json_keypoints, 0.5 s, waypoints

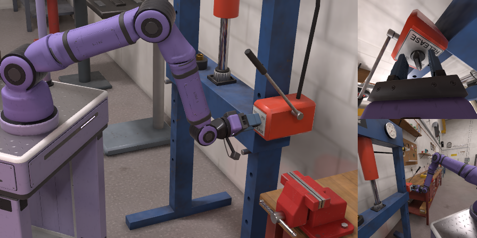R 922 218 41, 71 71 1, -51 51 -69, 47. Camera 1257 -1449 877, -30 84 -44, 94 35 3
{"arm": {"points": [837.0, 133.0, 39.7, 938.7, 200.8, 64.0, 904.6, 235.2, 17.3]}}

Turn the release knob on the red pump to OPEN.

{"arm": {"points": [835.8, 131.6, 40.1, 925.9, 211.3, 47.3, 915.1, 222.1, 34.3]}}
